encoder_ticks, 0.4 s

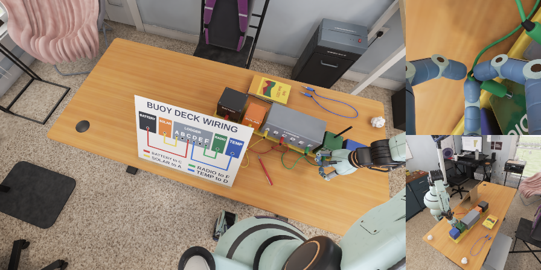R joints 32 51 114 47 22 -72, 363 -173 43, 5 24 -97, 99 -10 3, 7, tips 0 -16 132, 10 3 131, -7 3 128. Torso joints 308. Base. Head 17 66. Camera 27 227 817, 38 12 -92, 30 -96 0
2410,2623,3345,2578,2303,1233,7,0,-16,132,10,3,131,-7,3,128,308,0,0,2048,2244,2802

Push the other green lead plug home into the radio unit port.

2407,2627,3342,2579,2302,1235,0,0,-16,132,-1,0,123,7,0,116,308,0,0,2048,2244,2802
